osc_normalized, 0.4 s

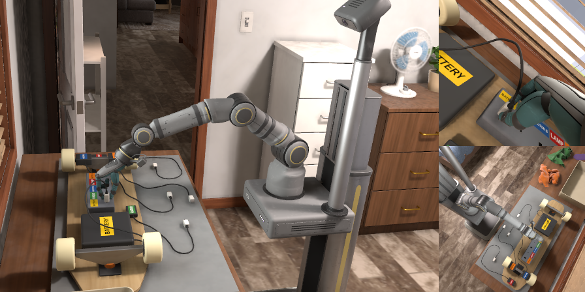R 681 85 83, 2 14 -99, 100 -1 2, 4, tips 14 27 105, 13 50 105, 5 38 53. Base. Camera 768 1495 842, -27 -88 -38, -96 26 8

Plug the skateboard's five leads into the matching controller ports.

[-0.013, -0.001, -0.039, -0.003, -0.024, 0.001, 1.00, 0.025, 0.166, -0.111, 0.038, -0.145, -0.118, 0.000, 0.000, 0.007, 0.000, 0.000, 0.000]
